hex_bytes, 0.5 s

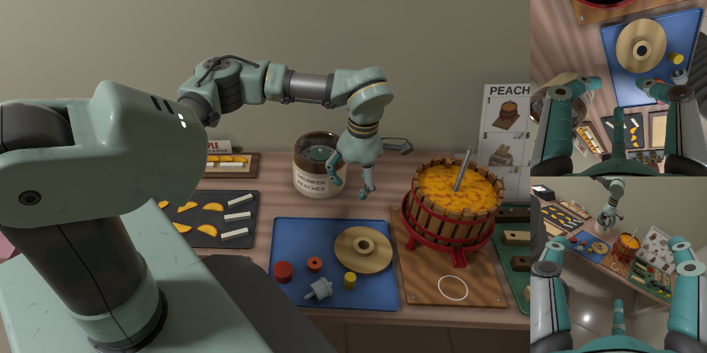R 303 392 102, -12 33 94, 99 11 9, 142, tips 0 -82 147, 71 41 147, -71 41 147. L 156 648 633, 0 100 1, 25 1 -97, 56, tips 0 36 147, 31 -18 147, -32 -18 146. Base. Camera 1606, -5 70 72, 100 7 0

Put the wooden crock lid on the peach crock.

7FE8037FD800800800000800800800800800800800800800827A81C0D80C80B8F59A5800800800800800800800800800800800800
